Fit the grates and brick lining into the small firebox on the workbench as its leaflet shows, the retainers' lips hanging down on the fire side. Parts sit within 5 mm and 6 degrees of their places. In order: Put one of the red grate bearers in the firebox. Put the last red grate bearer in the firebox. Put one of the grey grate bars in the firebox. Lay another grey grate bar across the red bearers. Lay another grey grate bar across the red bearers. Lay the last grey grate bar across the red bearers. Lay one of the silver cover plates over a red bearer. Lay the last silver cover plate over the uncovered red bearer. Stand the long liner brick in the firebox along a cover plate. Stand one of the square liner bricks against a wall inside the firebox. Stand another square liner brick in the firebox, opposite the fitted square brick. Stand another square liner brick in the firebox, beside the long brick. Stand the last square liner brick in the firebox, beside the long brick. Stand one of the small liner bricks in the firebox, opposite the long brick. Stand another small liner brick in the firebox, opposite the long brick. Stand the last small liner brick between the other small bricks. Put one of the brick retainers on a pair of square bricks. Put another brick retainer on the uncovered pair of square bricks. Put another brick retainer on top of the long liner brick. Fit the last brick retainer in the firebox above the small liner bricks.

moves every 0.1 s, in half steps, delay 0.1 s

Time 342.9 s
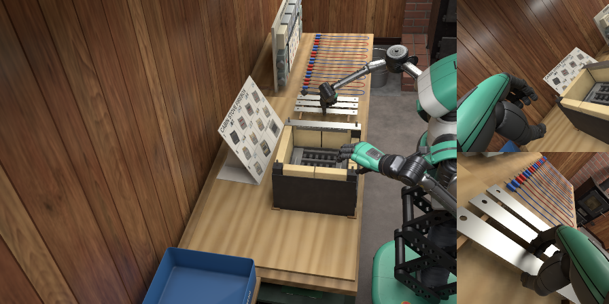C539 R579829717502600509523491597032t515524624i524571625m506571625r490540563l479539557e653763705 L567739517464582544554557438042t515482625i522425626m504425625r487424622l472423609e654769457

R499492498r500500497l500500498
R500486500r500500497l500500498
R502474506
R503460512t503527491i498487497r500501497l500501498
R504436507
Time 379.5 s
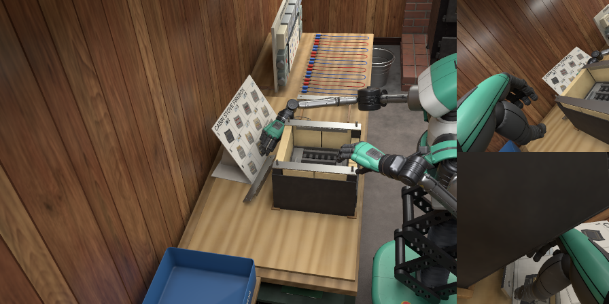C539 R506821637456587477460458419050t515499625i521564625m504565625r490540566l478539560e619790674 L567739516464582544554557438042t515482625i522425626m504425625r487424622l472423609e654768457

R486514477503498495500
R495516489
R499516496
R501516502
R500514500
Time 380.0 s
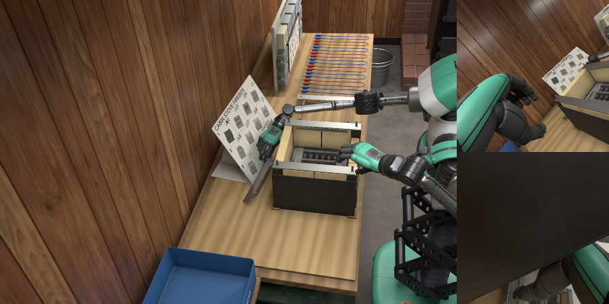C539 R503826633459589478459461417050t515499625i521564625m504565625r490540566l478539560e613788665 L567739516464582544554557438042t515482625i522425626m504425625r487424622l472423609e654768457

R500512500
Rt500499499
Rt501498499
hold
Rt502498499
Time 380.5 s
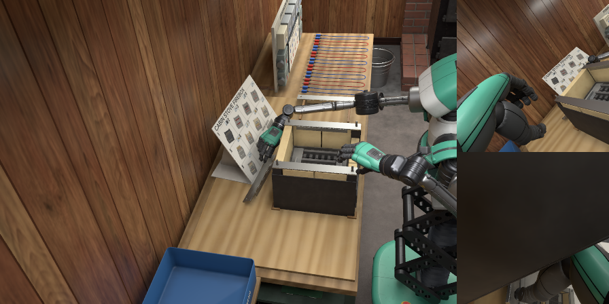C539 R504826633459589479459461417051t514499624i521564625m504565625r490540566l478539560e613788664 L567739516463582544554557438042t515482625i522425626m504425625r487424622l472423609e654768457

R501510504t503498500
R502510506t503498501
R504510509
R505510513t503496501
R506510517t503494500
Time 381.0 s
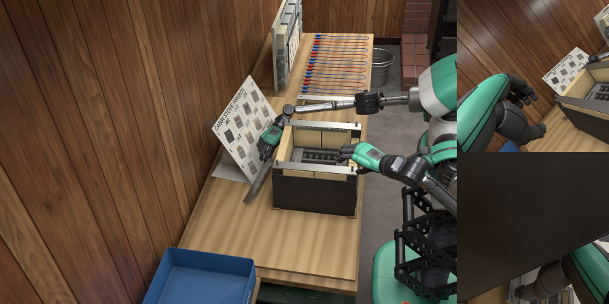C539 R504826634459589479459461417047t515502625i521564625m504565625r490540566l478539560e614788665 L567739516463582544554557438042t515482625i522425626m504425625r487424622l472423609e654768457

R509510518t503489499
R510510522t502482496
R511510526t503478495
R513510528t503480495
R513510528t503485497e513502526
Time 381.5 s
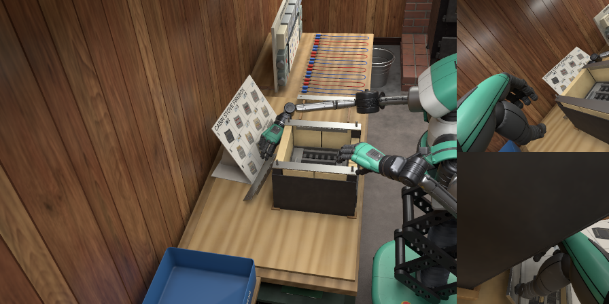C539 R506826637458588478460461417046t516504625i521564625m504565625r490540566l478539560e615790668 L567739516464582544554557438042t515482625i522425626m504425625r487424622l472423609e654768457

R510512524t503490498
R506510521t503492499
R504510515t504489499
Rt505487499
Rt505486498
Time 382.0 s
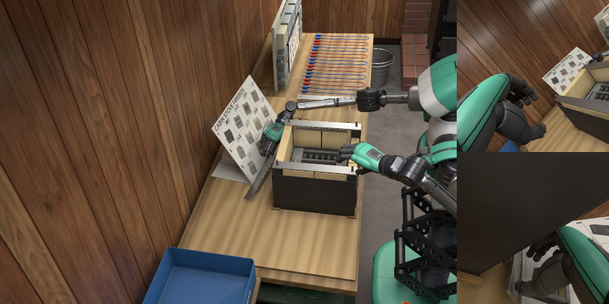C539 R507826640458588478460461417041t518509625i521564625m504565625r490540566l478539560e617790672 L567739516464582544554557438042t515482625i522425626m504425625r487424622l472423609e654769457

hold
Rt503486498
R507508511t503485499
R510508514
R511508520
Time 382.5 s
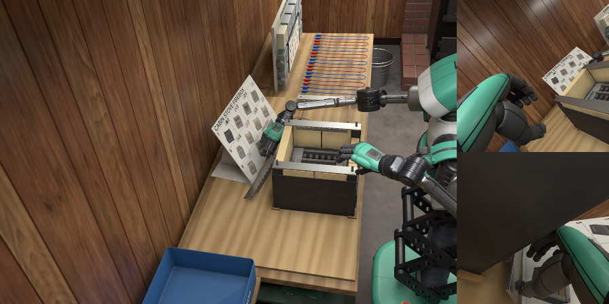C539 R508826640458588478460461417041t518509625i521564625m504565625r490540566l478539560e617790672 L567739516464582544554557438042t515482625i522425626m504425625r487424622l472423609e654769457

R514508523t504486498
R518510530t503486498
R521510534t502486498
R522508538t501485499
R523508541
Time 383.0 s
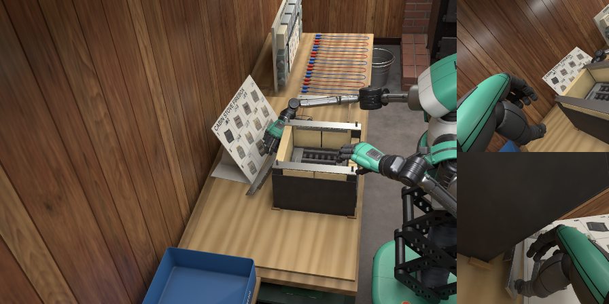C539 R511826645458588478460460417040t519510625i521564625m504565625r490540566l478539560e621791677 L567739516464582544554557438042t515482625i522425626m504425625r487424622l472423609e654769457

R524510543t503485499
R522506536t498494499
R519498532t489500499
R519498532t486500498
R519500532t489501499
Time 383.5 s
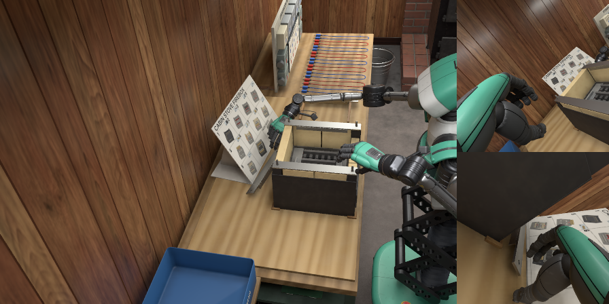C539 R516827655459588479459461418053t513496624i521564625m504565625r490540566l478539560e626792683 L567739517464582544554557438042t515482625i522425626m504425625r487424622l472423609e654769457

R519500532
R519500534
R521500534e520496522
R523500531e523494523
R522498529500502500500e522498521
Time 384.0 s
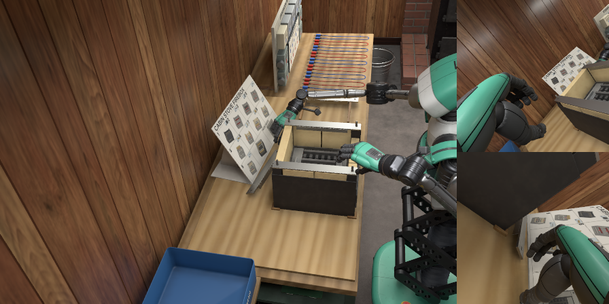C539 R522827664459588479459461417053t505497623i521564625m504565625r490540566l478539560e631793688 L567739516464582544554557438042t515482625i522425626m504425625r487424622l472423609e654769457

R522500527
R519500524499502498500
R515500519501502498500
R511500512
R506500507500502500500
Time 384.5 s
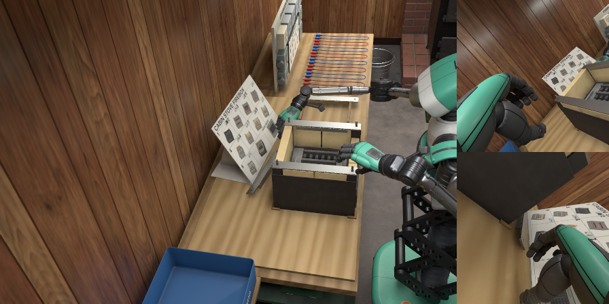C539 R526827670459589480457462418053t505497623i521564625m504565625r490540566l478539560e636793693 L567739516464582544554557438042t515482625i522425626m504425625r487424622l472423609e654769457

hold
hold
R500500500
R500500500499502498500
R502496499495506495500
R502490501490514492500
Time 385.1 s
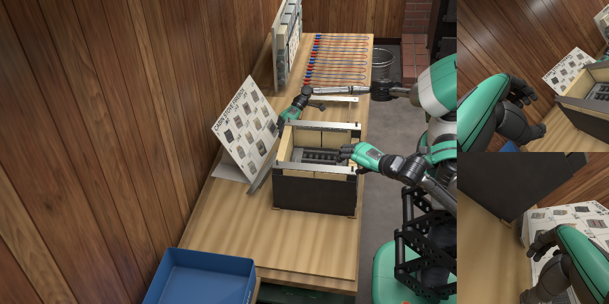C539 R527827671460589479455461420053t505497623i521564625m504565625r490540566l478539560e637793694 L567739516464582544554557438042t515482625i522425626m504425625r487424622l472423609e654769457

R502486501487522489500
R502486499484524488500
R501490498489516490500
hold
hold
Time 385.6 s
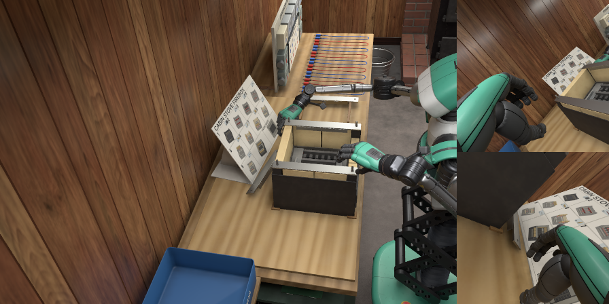C539 R528825670464590476440458431053t505497623i521564625m504565625r490540566l478539560e640792696 L567739516464582544554557438042t515482625i522425626m504425625r487424622l472423609e654769457

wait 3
Rt502499500i500506502m500502501
Rt504496500i501516502m500513502
Rt507493500i502530501m501525502
Rt508492500i502529499m502529501
Ri501522498m502527498l501500500
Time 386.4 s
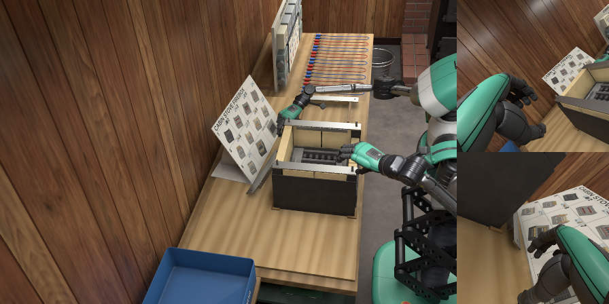C539 R528825670464590476440458431071t509493623i522581628m504578627r490540566l478539560e640792696 L567739516464582544554557438042t515482625i522425626m504425625r487424622l472423609e654769457

Rm501517498
Ri500506498m500510498
Rm500504499
R500498500498502499500t500503501i501500500m500498500
R500494500492512494500t500508502i501494500m500492500
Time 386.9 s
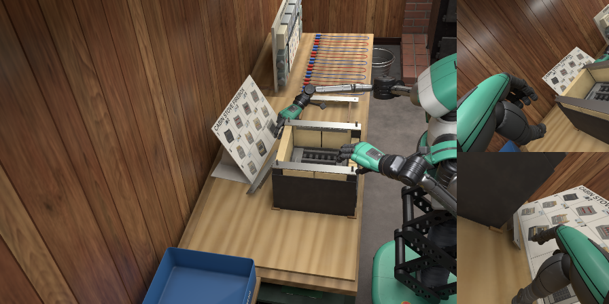C539 R528825670464590476440458432096t515488623i523602625m506606625r490540566l478539560e640792696 L567739516464582544554557438042t515482625i522425626m504425625r487424622l472423609e654769457

R499490498485522490500t500511501i500490500m500488500
R499488496482528486500t500512500i500491499m500489499
R499488496481530484500t500510500i500491500m500489500
R499488496481528484500t500511500i500489500m500488500e511480512
R497490495481528484500t500513500i500489500m500488500
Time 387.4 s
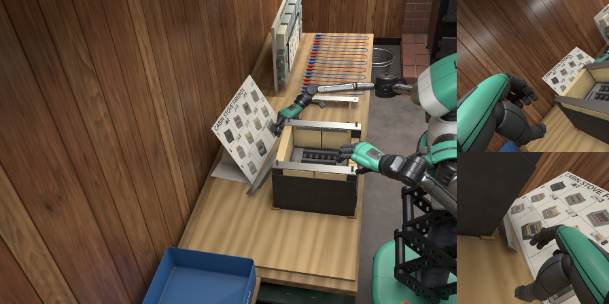C539 R527823670468590472425458450073t515502624i524590625m506591625r490540566l478539560e643790698 L567739516464582544554557438042t515482625i522425626m504425625r487424622l472423609e654769457

R496492493481528484500t500511500i500490500m500488500
R496494491481530484500t500509500i500496500m500495500
R494494491481530484500t500502500i500496500m500496500
R493494489479528485500t500502500
R493496489480528487500t500504499i500495499m500496499r500500499
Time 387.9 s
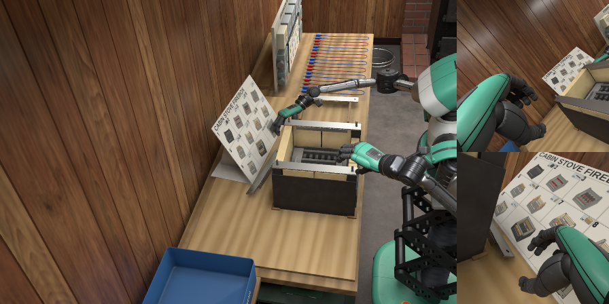C539 R526821667473589464409464479046t515517625i524578626m506577625r490540566l478539560e644786700 L567739516464582544554557438042t515482625i522425626m504425625r487424622l472423609e654768457

R493498487482528486500t500501500i500499500m500499500r501500500
R491500488481528484500
R490500486481528484500t500499500
R488502485481530484500m500501500r499500500e484478496
R487502483481530484500r499500500e484478494
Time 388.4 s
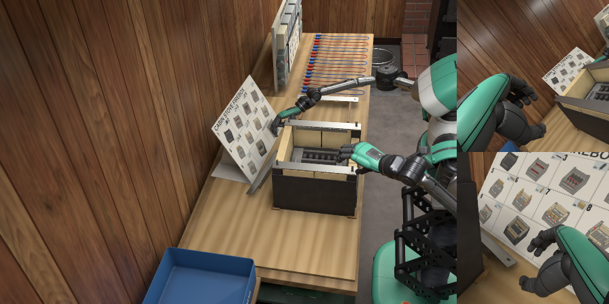C539 R524821664475586455403476508042t515518624i524575626m506575625r491540566l479539560e643782700 L567739516464582544554557438042t515482625i522425626m504425625r487424622l472423609e654768457

R487504483481528484500
R487506483481528484500
R487506483481526484500
R488506485484524486500
R490506486487520489500
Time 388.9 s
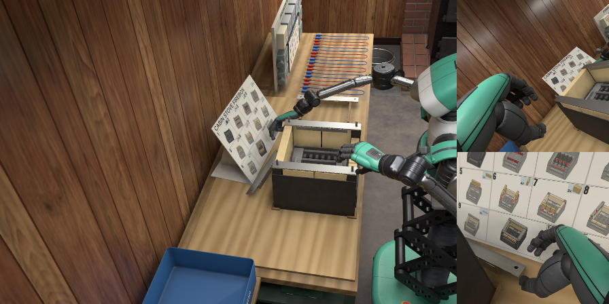C539 R520822659475581446407496537043t515518624i524575626m506576625r490540566l478539560e637778697 L567739516464582544554557438042t515482625i522425626m504425625r487424622l472423609e654768457

R493504489492514492500
R497502495495508497500
hold
hold
hold
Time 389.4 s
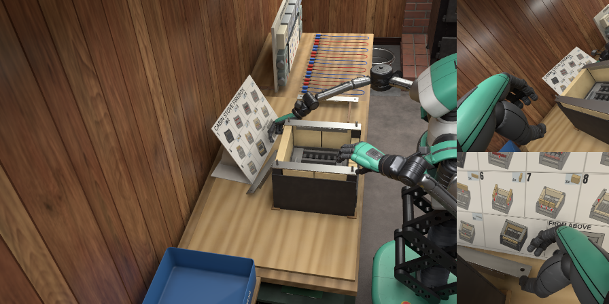C539 R519823657473579444411502546043t515518624i524575626m506576625r490540566l478539560e636779696 L567739516464582544554557438042t515482625i522425626m504425625r487424622l472423609e654768457

R498510492
R496522485500498500500
R493528481
R494524483500498500500
R496522486
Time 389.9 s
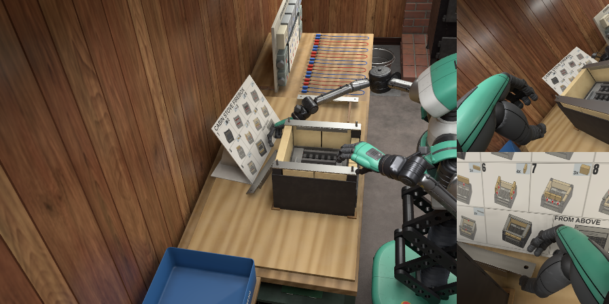C539 R518827654474579444411502545043t515518624i524575626m506576625r490540566l478539560e635780695 L567739516464582544554557438042t515482625i522425626m504425625r487424622l472423609e654768457

R498520494
R499518498
R500518500e498500499
Rm500504501
R499508502
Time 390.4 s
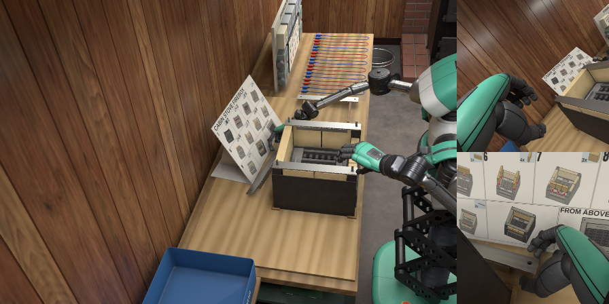C539 R518831652474579444411502545041t515518624i524575626m506572624r490540566l478539560e633782694 L567739516463582544554557438042t515482625i522425626m504425625r487424622l472423609e654768457

Rm500506501
hold
Rt500502500i500496500m500500501
R497504503t500505500i500494500m500497501
R494504502i500494500m499497501
R496502501t500504500i500494499m499496500
Rt500499500i500494500m500495500
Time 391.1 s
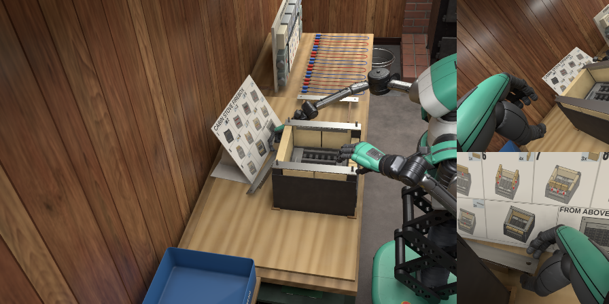C539 R517832653474579444411502545033t515521624i524569626m507569625r490540566l478539560e633782693 L567739516464582544554557438042t515482625i522425626m504425625r487424622l472423609e654768457

Ri500495500m500499500
Ri500496500m500501500
R502502501i500494500
R506502507
R510502514i500495500
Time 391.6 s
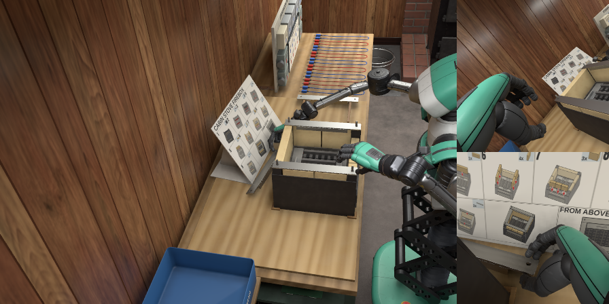C539 R517832653474579444411502545030t515520624i524562625m507568625r490540566l478539560e633782693 L567739516464582544554557438042t515482625i522425626m504425625r487424622l472423609e654768457

R513500519499502498500i500494500
R517500526i500494500
R518500530500504500500i500494500
R518500528t500505500i500498499m499498499
R517500525500502500500t501514498i499495498m499494498r500500498l500501498
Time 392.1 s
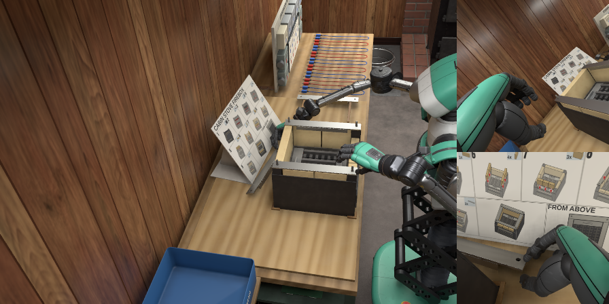C539 R521832659473579445411502546025t515520624i524553626m507569625r490540566l478539560e638782697 L567739516464582544554557438042t515482625i522425626m504425625r487424622l472423609e654768457

R513500519t501521495i498492496m499490497r500500497l501500497
R510500514500502500500t501521494i498491496m500489497r500500497l501501497
Rt501514496i498493498m500492498r500500497l501501497
Rt501506499i499495499m500496500r500500497
Rt500493504i501503502m500502504r500500504l500499504
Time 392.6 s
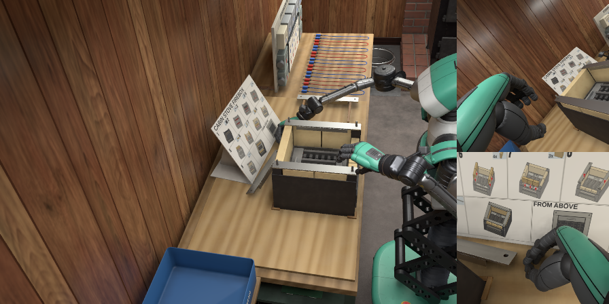C539 R524832663472579445412502548000t515539621i523548624m506556622r490540562l479540556e641781699 L567739516464582544554557438042t515482625i522425626m504425625r487424622l472423609e654768457

Rt500496503m500501503
Rt500500502m500499502r500500504
Rt500504501m500496501l500500501
R500498500t500499500i500506500m500502500
R499488496t500493500i501515501m501509500
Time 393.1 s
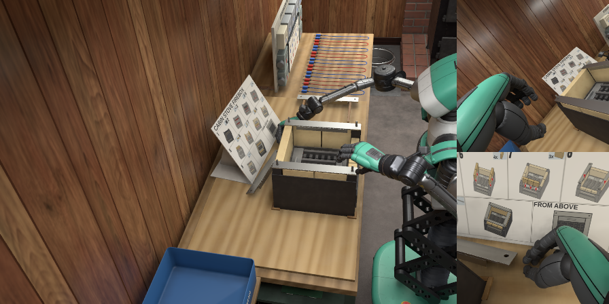C539 R524832663472579445412502548001t515537624i524550625m506556625r490540566l479539560e641781699 L567739516464582544554557438042t515482625i522425626m504425625r487424622l472423609e654768457

R497474488500498500500i500515501m501511500
R489468472500494500500i500508500m500506500
R482474453499492502500m500501500e476488486
R480486447499490502500
R483498451499492502500m500499500
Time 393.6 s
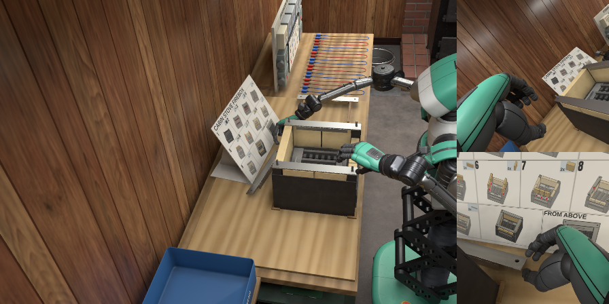C539 R522826657474578444410502544019t515530624i524564626m506565625r490540566l478539560e638780698 L567739516464582544554557438042t515482625i522425626m504425625r487424622l472423609e654769457

R488506468499494502500
R494512485
R498514494
R501514498
R500514500
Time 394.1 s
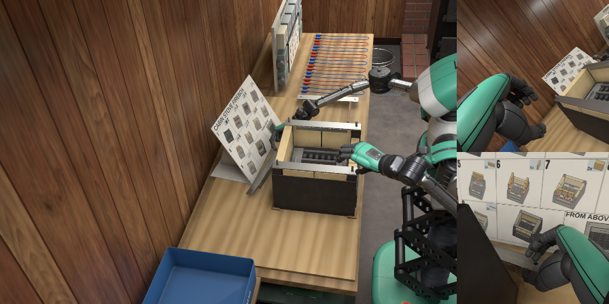C539 R519828650475578442408501540019t515530624i524564625m506564625r490540566l478539560e634781694 L567739516464582544554557438042t515482625i522425626m504425625r487424622l472423609e654769457

R500512500
hold
R502506499
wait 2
R500504500t500505500i500495500m500496501
R498504501
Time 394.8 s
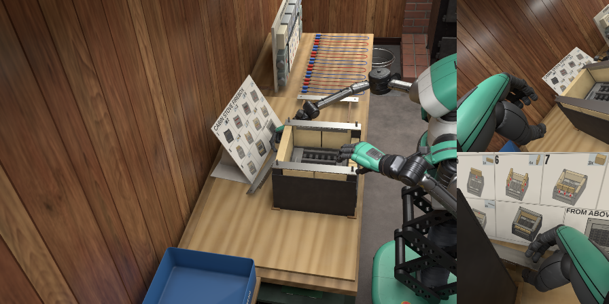C539 R519830650475577442408500540019t515530624i524564625m507564625r490540566l478539560e634782694 L567739516464582544554557438042t515482625i522425626m504425625r487424622l472423609e654769457

R496506501i500494500m500496500
Rt500504500i500494500m500494500
R499506498t499500500i500494500
Ri500494500m499495500
Rm499493499
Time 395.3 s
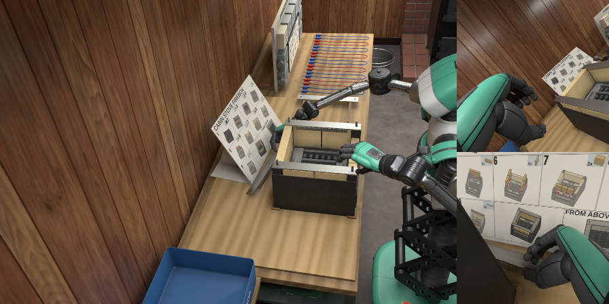C539 R518830650475577442409500541010t515532625i524555626m507559626r490540566l478539560e634782694 L567739516464582544554557438042t515482625i522425626m504425625r487424622l472423609e654769457

Rt500501499i500497499m499493499
Rm500493499
Rt500506498i499498499m500497498
Rt500511497i499497499m500495497r500500498l500500498
Rr500500497
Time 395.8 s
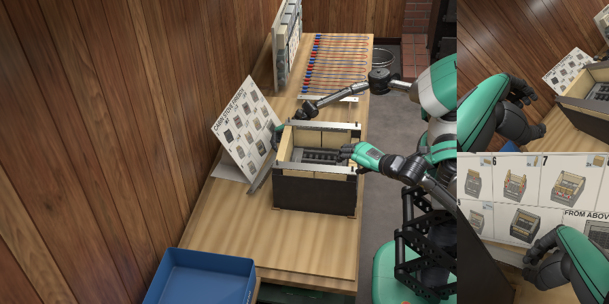C539 R518830651474577442409500541006t516532624i523550625m507556626r490540566l478539560e634782694 L567739517464582544554557438042t515482625i522425626m504425625r487424622l472423609e654769457

R501506496t500509498l501500498
Rr500501498l501501498
Rt499506499
R502506499
R502506501
R503506505
R507508511
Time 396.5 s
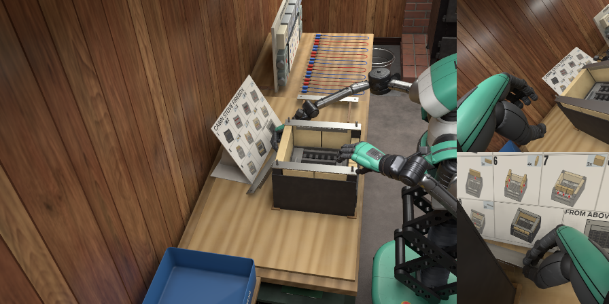C539 R519830650475577442408500540001t516535624i523548624m507556625r490541563l479540556e634782694 L567739516464582544554557438042t515482625i522425626m504425625r487424622l472423609e654769457

R508508514
R509506518501500498500
R511508520t499506498i500498500r500500499
R512508524t499507498m499494498l500500499
R511508526t499508498i499496499r500500498
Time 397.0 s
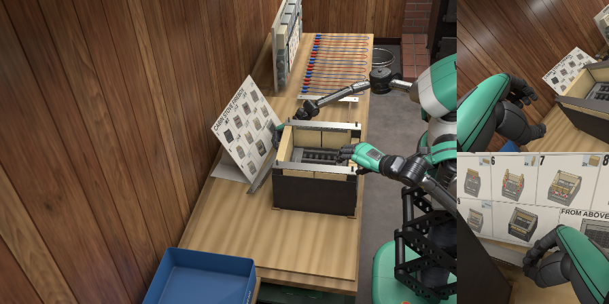C539 R520829652475577442408501540000t517537624i523548625m507556626r490541562l479540556e636782695 L567739516464582544554557438042t515482625i522425626m504425625r487424622l472423609e654769457

R510508524t499508497m498493497l500500498
Rt499509497i498495498r500501498
Rt499510496m499492496
Rt500511496i498495498r500501498l500501499
Rt500512495l500501499
